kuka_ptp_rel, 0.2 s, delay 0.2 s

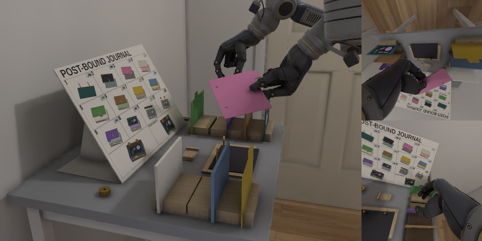R joints 38 62 -66 84 39 -72 58, 630 -163 191, 9 33 -94, 96 -29 -1, 26, tips 15 26 124, 23 68 125, 6 67 125, -10 40 66, -21 39 59. L joints 12 84 -98 100 39 -86 -48, 529 33 203, 88 40 -26, 4 48 88, 0, tips 15 -39 124, 23 -50 126, 6 -51 124, -10 -42 56, -22 -42 51. Torso joints 607. Base. Camera 445 814 414, 30 -89 -34, -95 -31 -3

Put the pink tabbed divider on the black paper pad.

R: PTP_REL {A1 -0.05, A2 0.15, A3 0.11, A4 0.04, A5 0.11, A6 -0.17, A7 0.01}
R: GRIP(26.3)
L: PTP_REL {A1 -2.16, A2 0.60, A3 -6.08, A4 -0.50, A5 -0.74, A6 3.69, A7 -5.59}
SET_torso({t1 -1.4})
